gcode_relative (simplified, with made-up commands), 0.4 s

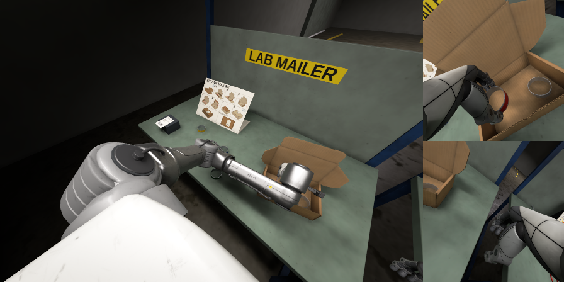R 488 -350 977, 0 0 -100, 100 -9 0, 50, tips 13 18 134, 25 84 136, 7 84 135, -11 84 131. L 571 30 962, -1 0 -100, -97 -26 1, 55, tips 13 -16 134, 25 -86 135, 6 -86 135, -11 -81 131. Base. Camera 114 53 1566, 51 48 -72, 69 -73 0

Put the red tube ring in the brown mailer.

T1 G91 G1 X0.1 Y-0.3 Z-0.1 A0.0 B0.0 C0.0 S50.2
T2 G91 G1 X20.4 Y-31.7 Z-1.9 A0.3 B-0.2 C1.0 S39.7
